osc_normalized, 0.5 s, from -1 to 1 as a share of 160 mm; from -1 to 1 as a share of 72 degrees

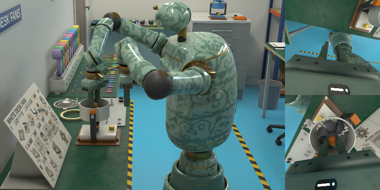R 481 -39 155, 0 0 -100, 71 71 0, 27. L 367 184 242, -1 -1 -100, -18 -98 1, 26. Base. Camera 577 1683 807, -17 -93 -33, -98 17 1

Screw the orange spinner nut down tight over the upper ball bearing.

[0.000, 0.003, 0.005, 0.003, -0.004, -0.493, 1.00, 0.000, 0.000, 0.000, 0.000, 0.000, 0.000, 0.53, 0.000, 0.000, 0.000]
